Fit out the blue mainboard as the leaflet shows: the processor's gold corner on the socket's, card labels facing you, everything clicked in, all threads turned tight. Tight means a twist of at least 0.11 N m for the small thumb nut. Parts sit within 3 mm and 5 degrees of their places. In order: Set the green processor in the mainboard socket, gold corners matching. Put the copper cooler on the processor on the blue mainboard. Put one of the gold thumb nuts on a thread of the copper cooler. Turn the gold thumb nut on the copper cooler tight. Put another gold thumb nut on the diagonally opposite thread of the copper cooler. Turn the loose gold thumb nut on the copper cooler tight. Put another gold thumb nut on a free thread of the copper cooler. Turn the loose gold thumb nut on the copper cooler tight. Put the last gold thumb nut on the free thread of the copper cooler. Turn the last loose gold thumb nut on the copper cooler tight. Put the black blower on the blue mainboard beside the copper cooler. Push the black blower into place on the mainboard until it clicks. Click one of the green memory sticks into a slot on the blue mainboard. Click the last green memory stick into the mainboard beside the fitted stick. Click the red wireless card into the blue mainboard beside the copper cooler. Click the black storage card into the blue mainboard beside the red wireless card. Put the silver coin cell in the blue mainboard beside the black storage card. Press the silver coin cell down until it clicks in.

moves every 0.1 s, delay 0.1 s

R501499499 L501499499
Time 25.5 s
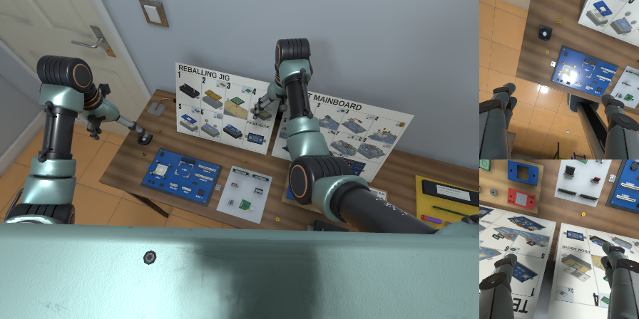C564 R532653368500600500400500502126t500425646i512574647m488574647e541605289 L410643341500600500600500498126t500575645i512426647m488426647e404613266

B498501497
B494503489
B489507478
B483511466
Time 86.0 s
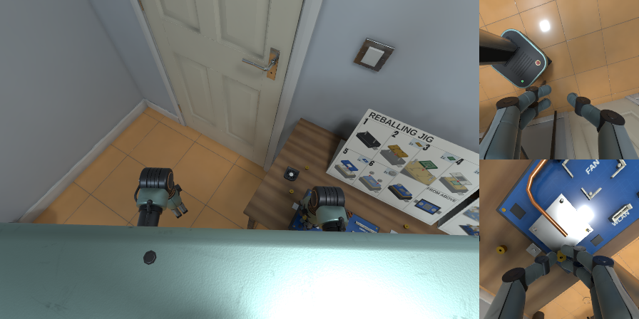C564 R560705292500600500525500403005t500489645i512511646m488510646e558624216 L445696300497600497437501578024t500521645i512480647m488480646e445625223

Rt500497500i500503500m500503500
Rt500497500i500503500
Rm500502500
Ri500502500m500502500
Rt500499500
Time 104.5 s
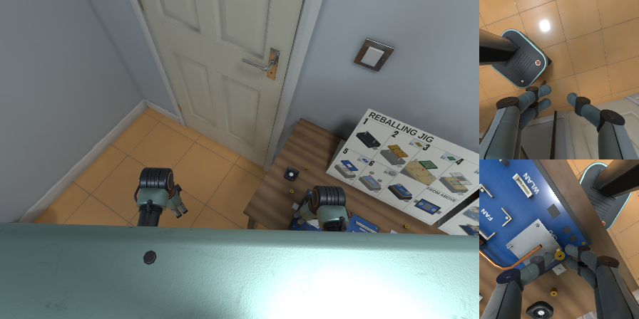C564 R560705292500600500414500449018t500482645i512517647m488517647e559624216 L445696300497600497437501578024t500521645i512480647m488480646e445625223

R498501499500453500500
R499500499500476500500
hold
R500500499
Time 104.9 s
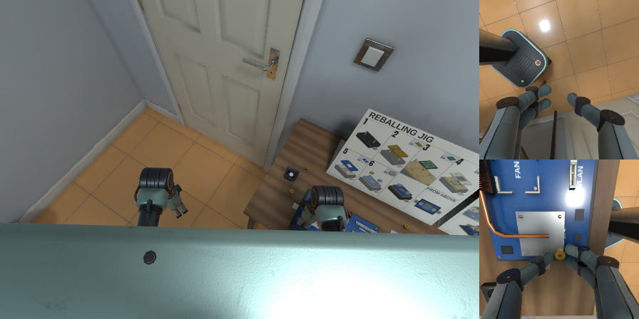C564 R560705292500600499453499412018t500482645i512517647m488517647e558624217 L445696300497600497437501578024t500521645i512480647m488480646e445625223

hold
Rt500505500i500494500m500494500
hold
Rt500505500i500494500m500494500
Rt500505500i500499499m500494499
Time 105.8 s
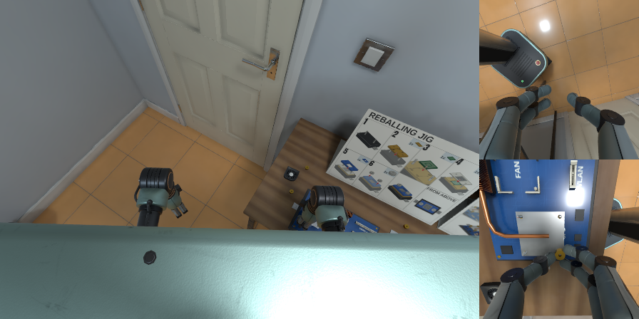C564 R560705292500600499452500412007t500486645i512514647m488507647e558624216 L445696300497600497437501578024t500521645i512480647m488480646e445625223

Rt500513495i500490497m500494496
Rt500518492i500486495m500491495
R500500499500510500500
R500500499500533500500i500485494
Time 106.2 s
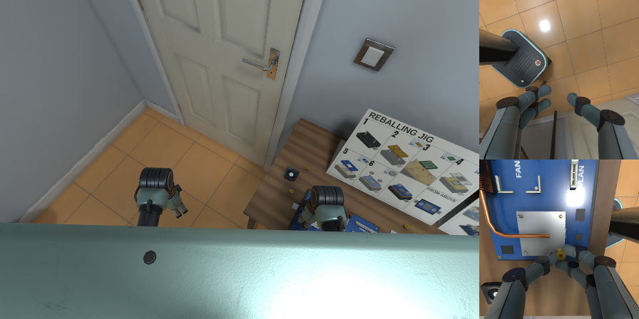C564 R560705292500600500451500413000t500490645i512514647m488500643e558624216 L445696300497600497437501578024t500521645i512480647m488480646e445625223

R501499498500551500500
R501499498500557500500
R500500498500558500500
R500499498500560500500
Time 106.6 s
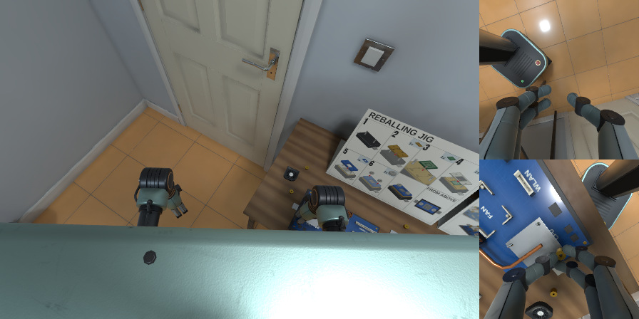C564 R560705293500600500406500467000t500490645i512513647m488499643e558624216 L445696300497600497437501578024t500521645i512480647m488480646e445625223

R500499498500559500500
R499499498500559500500
R499499499501559500500
R499500499501559500500
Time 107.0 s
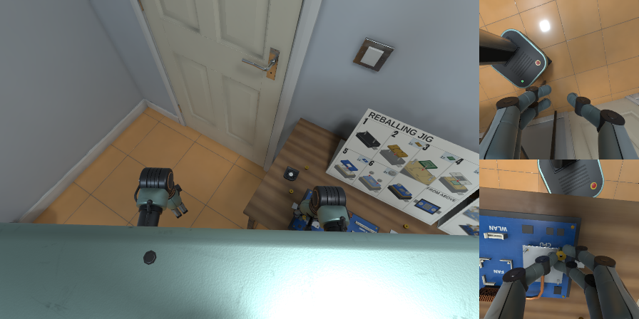C564 R561705292500600500413500549000t500490645i512513647m488498642e559624216 L445696300497600497437501578024t500521645i512480647m488480646e445625224

R498499499500560500500
R498499500500558500500
R499499500501558500500
R499499500501559500500
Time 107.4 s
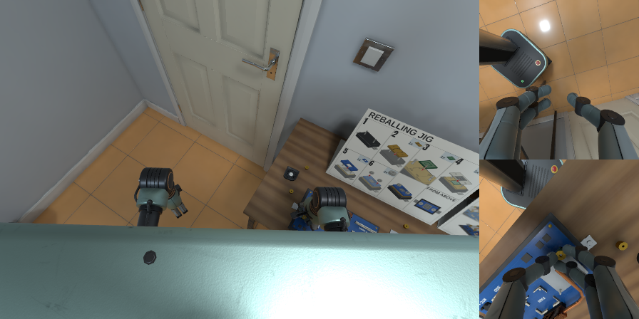C564 R561706291500600499481501598000t500490645i512513647m488498642e559624216 L445696300497600497437501578024t500521645i512480647m488480646e445625224

R499499501501559500500
R500499501501558500500
R501499501500558500500
R503499501500560499500
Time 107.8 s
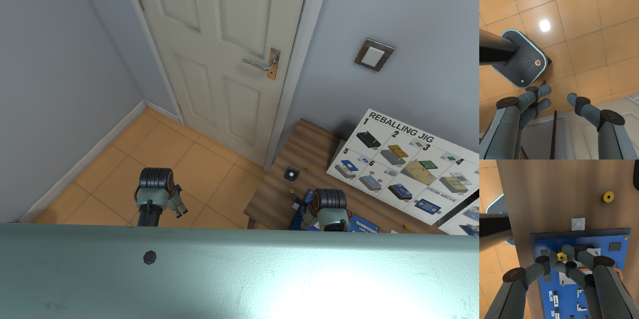C564 R560706291499600500562501578000t500490645i512512647m488496641e560624215 L445697300498600497437501578024t500521645i512480647m488480646e446625224

R503500500500558499500
R502500500500558499500
R502500500500558499500
R502500499500560499500
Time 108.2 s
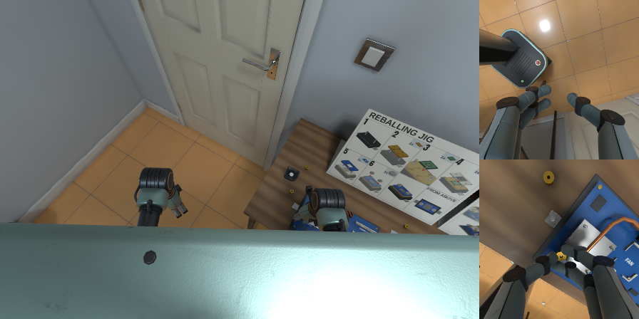C564 R560705291500600500600500504000t500490645i512511646m488496641e559624215 L445697300498600497437501578024t500521645i512480647m488480646e445625223

R502500499500559499500
R502500498499560500500
R501500497500559500500
R501500496500559500500
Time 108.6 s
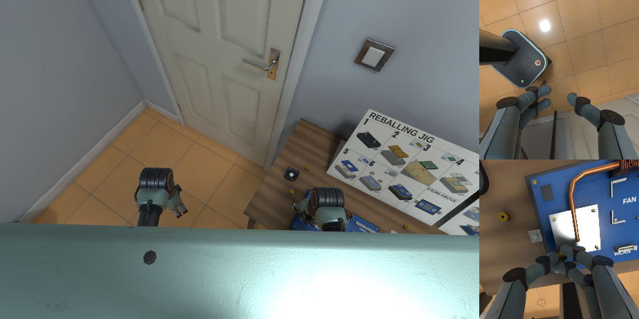C564 R560705292500600500568500427000t500490645i512510646m488496641e558624215 L445697300498600497437501578024t500521645i512480647m488480646e445625223

R500500495499548500500
R499500495499526500500
Rt500515493i500491496m500500501
hold
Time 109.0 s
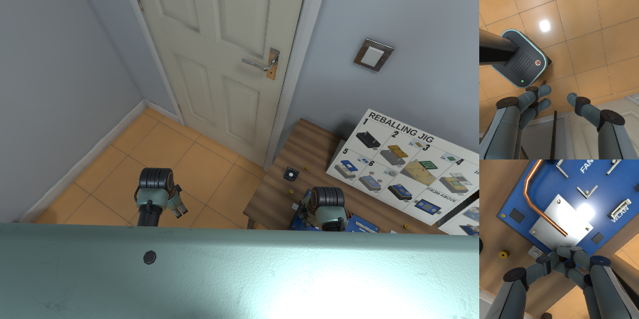C564 R560705292500600501521501402000t500491644i512503643m488495641e557624215 L445696299497600497437501578024t500521645i512480647m488480646e445625223

hold
Rt500513494i500496499m500501501
R498500493t500505497i500503501m500509503
R498498493t500494500i500511502m500518505
R498495493499499500500t500490501i500515503m500522505
R498493493499490500500t500490501i500516503m500524506
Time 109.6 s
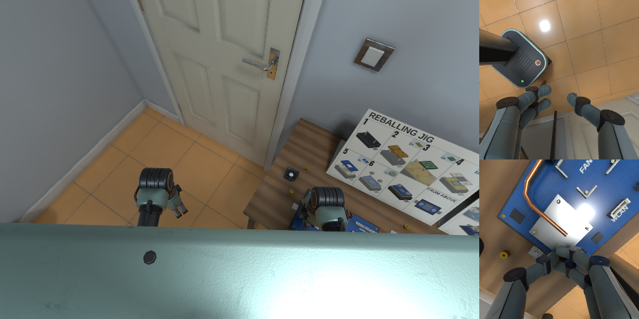C564 R560705292501600501521501402000t500490644i512504644m488497641e557624215 L445696299497600497437501578024t500521645i512480647m488480646e445625222

R498492491498478500500i500516503m500526506
R499495492499463500500i500514503m500525506
R500499498500453500500i500503501m500509502
R501501500500447500500i500498500m500498500
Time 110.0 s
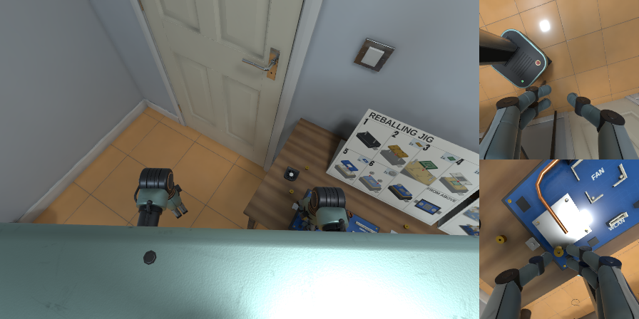C564 R560703291501600500550500413024t500481645i512521647m488522647e557623214 L445696300497600497437501578024t500521645i512480647m488480646e445625223

R501502501500446500500i500496499m500493499
R501501500500447500500
R501501499500447500500
R501501498500450500500i500499500
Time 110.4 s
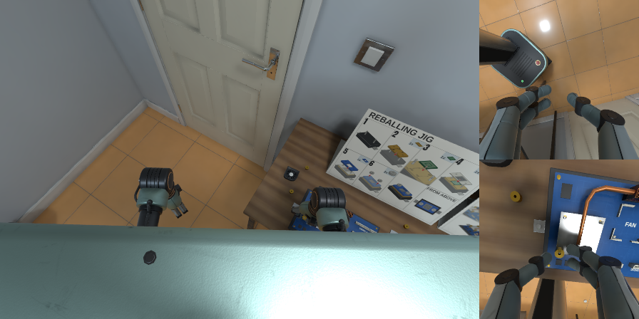C564 R560704291500600500597500474022t500480645i512519647m488519647e557623214 L445697300497600497437501578024t500521645i512480647m488480646e445625223

R501502498500456500500
R501503499500472500500
R500504500500487500500
R500502500
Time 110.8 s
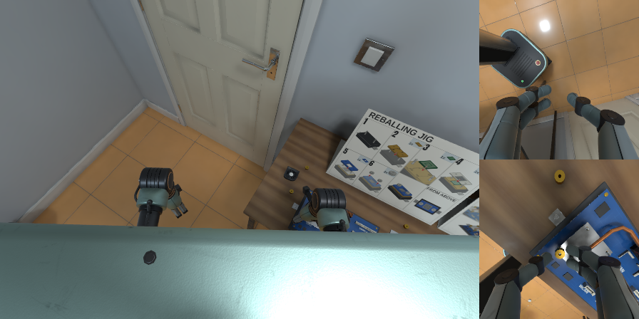C564 R560705291500600500594500534021t500480645i512518646m488518647e558624214 L445696300497600497437501578024t500521645i512480647m488480646e445625224

hold
R500500499
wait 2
Rt500504500i500495500m500495500
hold
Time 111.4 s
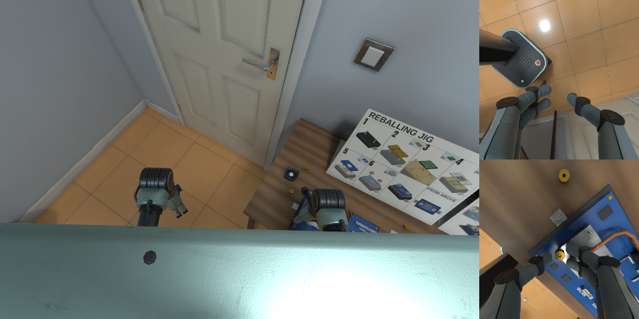C564 R560705291500600500593500537021t500480645i512518646m488518646e558624215 L445696300497600497437501578024t500521645i512480647m488480646e445625223

Rt500504500i500495500
Rt500504500i500495500m500495500
Rt500504500i500495500m500495500
Rt500502500i500499500m500495500
